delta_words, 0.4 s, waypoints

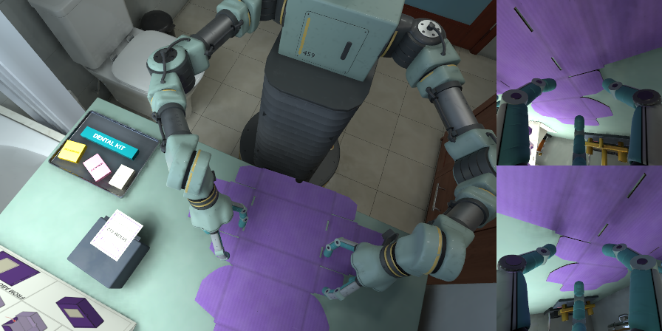R -27 694 120, 25 91 -33, 87 -35 -34, 80, tips 0 -48 147, 42 24 147, -42 24 147. L 231 693 33, -40 91 -11, 90 36 -26, 79, tips 0 48 147, 41 -24 147, -41 -24 147. Base. Camera 745, 4 92 40, 100 -4 0

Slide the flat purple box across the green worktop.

R right 4 down 20 away 4 tipaway 0 open 1t500499500i500500500m500500500 L left 1 down 20 away 5 tipaway 0 open 1t500500500i500499500m500500500 B500500500
